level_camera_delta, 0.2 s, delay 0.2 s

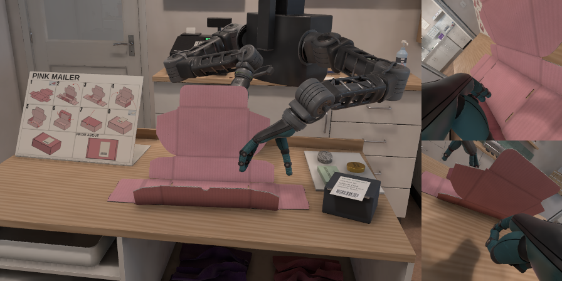R 93 425 1395, -3 100 -5, -52 -6 -85, 0, tips 32 78 94, 29 110 122, 5 41 64, -10 38 59. L 147 446 1015, -4 99 -13, 96 1 -27, 96, tips 15 12 123, 21 -106 124, 4 -106 125, -12 -106 122. Base. Camera 547, 0 34 94, 100 0 0

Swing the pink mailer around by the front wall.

R500500500t500500500i501500500m500499501r500500500 L437500475487525493500t500500500i500500501m500500500r500500500 B500500500
